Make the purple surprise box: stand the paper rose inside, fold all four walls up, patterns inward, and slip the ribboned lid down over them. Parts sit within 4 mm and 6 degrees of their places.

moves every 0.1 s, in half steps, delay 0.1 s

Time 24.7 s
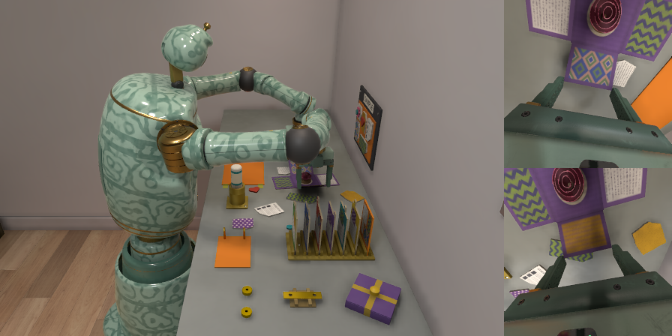C529 R548670529502600492600499510086e527602465 L541672583499600507401500489086e493608631

R497476525514500502500 L500492493494500499500
R495476534517502502500 L500492493494502499500
R495480539518502501500 L500490490494502499500
R496486541520502503500 L500488487492500499500
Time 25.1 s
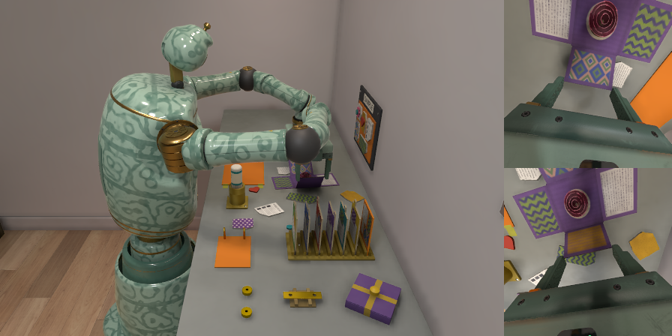C529 R548665536501600503600499510086e527602465 L541670581499600504401500489086e493608632

R496492541521502501500 L499488486489500498500
R498498540521502501500 L501490484489500498500
R497502535518500501500 L499488483489502498500
R497504530516500501500 L500488480487502500500
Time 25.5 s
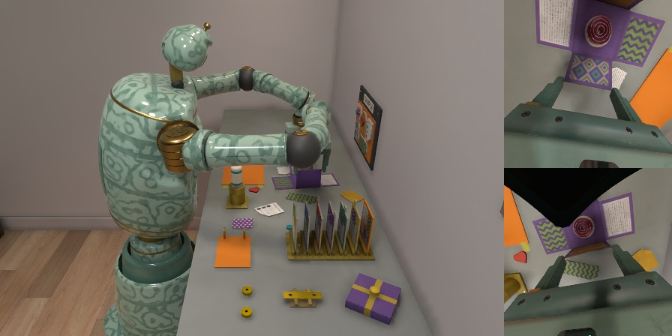C529 R547664544499598518600499510086e527606465 L542668578501600496401500489086e493608633

R499504521513502500500 L501488474484502499500
R499504516510502500500 L501490472482502499500
R500504510 L500494467479500499500
R501502504503500500500 L500498464476500498500
